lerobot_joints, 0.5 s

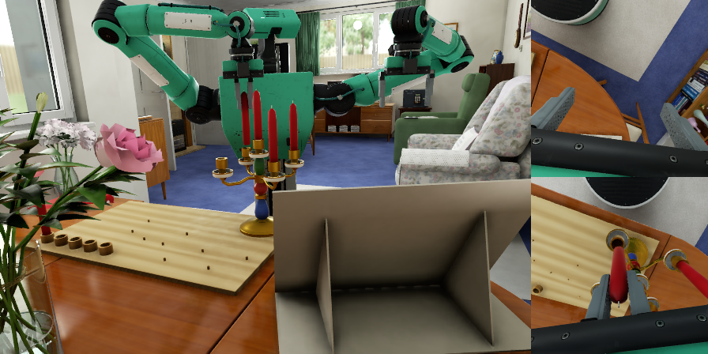R joints 135 26 -98 119 131 -83 76, 368 -36 355, 0 0 -100, -20 98 0, 20. L joints 11 109 18 126 122 -101 41, 352 407 344, 0 0 -100, 0 100 0, 110. Torso joints 474. Base. Camera 1427 134 427, -96 -11 -26, -10 99 -5
{"right_j1.pos": 134.8, "right_j2.pos": 25.7, "right_j3.pos": -97.8, "right_j4.pos": 118.9, "right_j5.pos": 131.1, "right_j6.pos": -82.7, "right_j7.pos": 76.3, "right_grip.pos": 18, "left_j1.pos": 10.9, "left_j2.pos": 108.6, "left_j3.pos": 17.5, "left_j4.pos": 126.3, "left_j5.pos": 122.3, "left_j6.pos": -100.7, "left_j7.pos": 40.5, "left_grip.pos": 100, "t1.pos": 474.0, "forward.pos": 0.0, "left.pos": 0.0, "turn_left.pos": 0.0}

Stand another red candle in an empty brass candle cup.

{"right_j1.pos": 134.9, "right_j2.pos": 26.4, "right_j3.pos": -97.7, "right_j4.pos": 120.0, "right_j5.pos": 131.0, "right_j6.pos": -82.1, "right_j7.pos": 76.8, "right_grip.pos": 8, "left_j1.pos": 10.9, "left_j2.pos": 108.6, "left_j3.pos": 17.6, "left_j4.pos": 126.3, "left_j5.pos": 122.3, "left_j6.pos": -100.7, "left_j7.pos": 40.5, "left_grip.pos": 100, "t1.pos": 474.0, "forward.pos": -0.2, "left.pos": 0.1, "turn_left.pos": 0.0}
